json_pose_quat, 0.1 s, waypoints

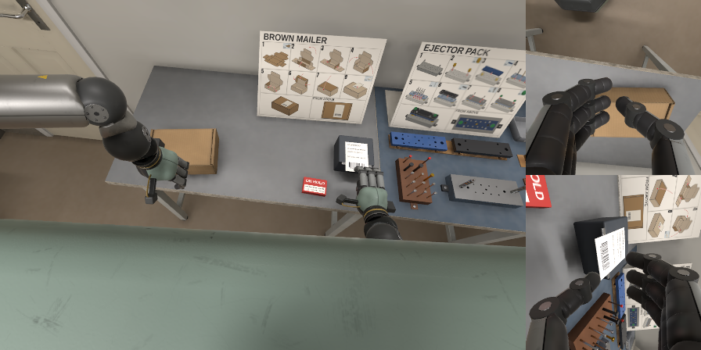R 432 -285 129, 88 -6 -47, 47 -3 88, 30, tips 0 -24 145, 23 23 147, 0 23 147, -23 23 147. L 371 260 207, 12 -1 -99, 0 100 -1, 5, tips 0 12 145, 23 -11 147, 0 -11 147, -23 -11 147. Base. Head 3 66. Camera 114 3 821, 41 2 -91, 5 -100 0
{"right": {"position": [0.432, -0.285, 0.129], "rotation": [0.378, 0.624, 0.586, 0.353], "gripper": 0.030, "thumb": [0.000, -0.024, 0.145], "index": [0.023, 0.023, 0.147], "middle": [0.000, 0.023, 0.147], "ring": [-0.023, 0.023, 0.147]}, "left": {"position": [0.371, 0.260, 0.207], "rotation": [0.059, 0.000, 0.998, -0.004], "gripper": 0.005, "thumb": [0.000, 0.012, 0.145], "index": [0.023, -0.011, 0.147], "middle": [0.000, -0.011, 0.147], "ring": [-0.023, -0.011, 0.147]}, "base": [0.000, 0.000, 0.000], "head": [0.054, 1.144]}

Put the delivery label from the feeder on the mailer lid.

{"right": {"position": [0.436, -0.286, 0.103], "rotation": [0.452, 0.574, 0.541, 0.418], "thumb": [0.000, -0.025, 0.145]}, "left": {"position": [0.371, 0.259, 0.208], "rotation": [0.057, 0.003, 0.998, -0.005], "index": [0.023, -0.011, 0.146]}, "base": [0.000, -0.001, -0.001], "head": [0.052, 1.141]}
